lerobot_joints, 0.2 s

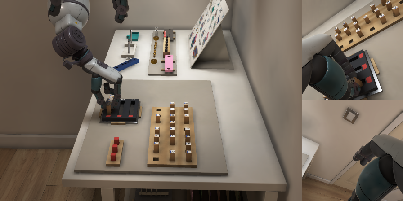R joints 99 50 -64 114 -114 94 -123, 669 -182 522, 0 0 -100, 100 0 0, 119, tips 21 -14 152, 30 130 154, 6 130 155. L joints 94 60 -122 123 22 -66 106, 554 276 63, 0 1 -100, -96 -27 -1, 1, tips 21 -42 153, 25 -72 155, 9 -55 80. Torso joints 551. Camera 984 -1036 768, -19 87 -45, 98 21 -1
{"right_j1.pos": 99.1, "right_j2.pos": 50.0, "right_j3.pos": -64.4, "right_j4.pos": 113.7, "right_j5.pos": -114.1, "right_j6.pos": 94.2, "right_j7.pos": -122.7, "right_grip.pos": 100, "right_thumb_x.pos": 21.3, "right_thumb_y.pos": -13.6, "right_thumb_z.pos": 151.9, "right_index_x.pos": 30.0, "right_index_y.pos": 129.6, "right_index_z.pos": 153.6, "right_middle_x.pos": 5.7, "right_middle_y.pos": 130.3, "right_middle_z.pos": 154.5, "left_j1.pos": 94.1, "left_j2.pos": 59.7, "left_j3.pos": -122.5, "left_j4.pos": 122.8, "left_j5.pos": 21.9, "left_j6.pos": -65.7, "left_j7.pos": 105.8, "left_grip.pos": 1, "left_thumb_x.pos": 21.2, "left_thumb_y.pos": -42.2, "left_thumb_z.pos": 152.9, "left_index_x.pos": 24.6, "left_index_y.pos": -72.5, "left_index_z.pos": 155.2, "left_middle_x.pos": 8.8, "left_middle_y.pos": -55.1, "left_middle_z.pos": 79.5, "t1.pos": 551.3}

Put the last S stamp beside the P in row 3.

{"right_j1.pos": 99.1, "right_j2.pos": 50.0, "right_j3.pos": -64.4, "right_j4.pos": 113.8, "right_j5.pos": -114.1, "right_j6.pos": 94.2, "right_j7.pos": -122.7, "right_grip.pos": 100, "right_thumb_x.pos": 21.2, "right_thumb_y.pos": -13.5, "right_thumb_z.pos": 151.9, "right_index_x.pos": 30.0, "right_index_y.pos": 129.5, "right_index_z.pos": 153.6, "right_middle_x.pos": 5.7, "right_middle_y.pos": 130.2, "right_middle_z.pos": 154.5, "left_j1.pos": 93.6, "left_j2.pos": 59.9, "left_j3.pos": -122.5, "left_j4.pos": 122.6, "left_j5.pos": 21.4, "left_j6.pos": -65.3, "left_j7.pos": 105.9, "left_grip.pos": 0, "left_thumb_x.pos": 22.4, "left_thumb_y.pos": -51.3, "left_thumb_z.pos": 150.3, "left_index_x.pos": 26.0, "left_index_y.pos": -62.3, "left_index_z.pos": 152.1, "left_middle_x.pos": 8.8, "left_middle_y.pos": -55.1, "left_middle_z.pos": 79.4, "t1.pos": 551.4}
